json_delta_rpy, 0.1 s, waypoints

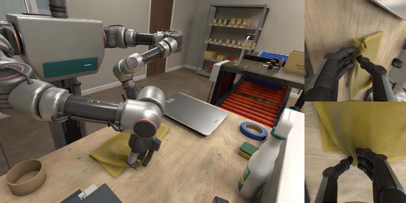R 654 -54 21, -12 -2 -99, -17 99 0, 6, tips 0 -13 145, 23 10 147, 0 11 146, -23 12 146. L 489 121 36, 53 3 -85, 85 5 53, 7, tips 0 12 145, 23 -9 146, 0 -13 148, -23 -10 146. Camera 912 -321 445, -56 68 -46, 74 67 8

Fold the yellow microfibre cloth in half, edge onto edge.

{"right": {"position": {"x": 0.1, "y": -1.4, "z": -3.0}, "rotation": {"roll": -0.2, "pitch": 0.2, "yaw": -0.1}, "grip": 0.00, "thumb": {"thumb_x": 0.0, "thumb_y": 24.0, "thumb_z": -13.0}, "index": {"index_x": 0.0, "index_y": -14.0, "index_z": -6.0}, "middle": {"middle_x": 0.0, "middle_y": -13.0, "middle_z": -5.0}, "ring": {"ring_x": 0.0, "ring_y": -13.0, "ring_z": -5.0}}, "left": {"position": {"x": 1.0, "y": -0.4, "z": -0.2}, "rotation": {"roll": 0.2, "pitch": 0.2, "yaw": 0.1}, "grip": 0.00, "thumb": {"thumb_x": 0.0, "thumb_y": -3.7, "thumb_z": -1.4}, "index": {"index_x": 0.0, "index_y": -0.1, "index_z": 0.0}, "middle": {"middle_x": 0.0, "middle_y": 3.0, "middle_z": -1.0}, "ring": {"ring_x": 0.0, "ring_y": 0.2, "ring_z": -0.6}}}
